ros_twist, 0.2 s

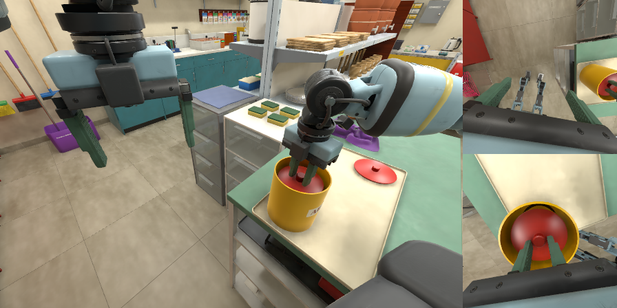R 423 -319 157, 0 -1 -100, -98 -21 0, 30. L 432 -7 327, 0 0 -100, 0 -100 0, 110. Base. Camera 189 -34 476, 73 -31 -61, -39 -92 0

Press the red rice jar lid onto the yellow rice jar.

right_twist: {linear: {x: 0.001, y: -0.051, z: 0.114}, angular: {x: 0.00, y: 0.00, z: 0.00}}
right_gripper: {position: 0.041}
left_twist: {linear: {x: 0.000, y: 0.000, z: 0.000}, angular: {x: 0.00, y: 0.00, z: 0.00}}
left_gripper: {position: 0.110}
cmd_vel: {linear: {x: 0.000, y: 0.000}, angular: {z: 0.00}}
